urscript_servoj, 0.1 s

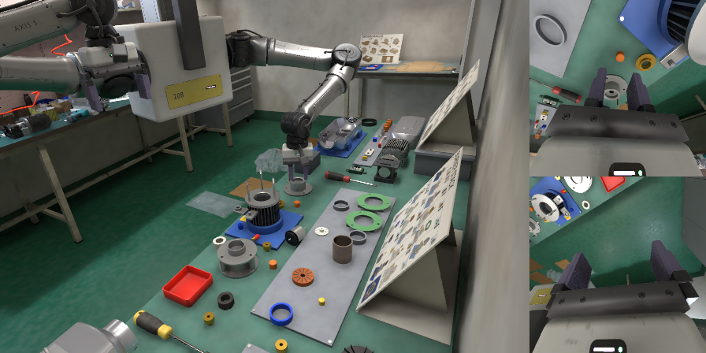R joints 133 75 -104 135 118 -102 62, 313 -321 488, 0 0 -100, 0 -100 0, 94. L joints 79 41 -116 124 64 -69 42, 361 163 127, 0 0 -100, -75 -66 0, 35. Torso joints 449. Base. Camera 1029 -589 637, -66 60 -45, 70 71 -8
servoj([2.3232, 1.3009, -1.8132, 2.3552, 2.0565, -1.7718, 1.0798]) # right
rq_move(0) # right
servoj([1.3861, 0.7202, -2.0172, 2.1695, 1.1092, -1.2030, 0.7248]) # left
rq_move(161) # left
set_torso([0.449])
set_base([0.000, 0.000, 0.0000])

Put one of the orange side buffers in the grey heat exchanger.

servoj([2.3221, 1.3010, -1.8141, 2.3559, 2.0545, -1.7707, 1.0798]) # right
servoj([1.3150, 0.7266, -2.0928, 2.1401, 0.9865, -1.1336, 0.6686]) # left
set_base([0.000, 0.000, 0.0001])
